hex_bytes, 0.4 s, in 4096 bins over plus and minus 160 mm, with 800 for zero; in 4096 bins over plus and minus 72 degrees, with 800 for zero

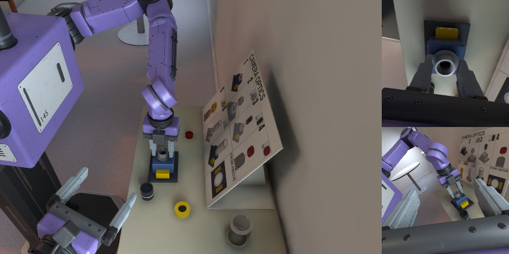R -147 475 314, 37 7 93, 89 26 -37, 94. L -66 671 578, 0 100 0, 99 0 -11, 41. Camera 749, 2 70 71, 100 -3 0

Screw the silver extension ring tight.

8008008008008008000007FE7FF8008017FEAEABA6
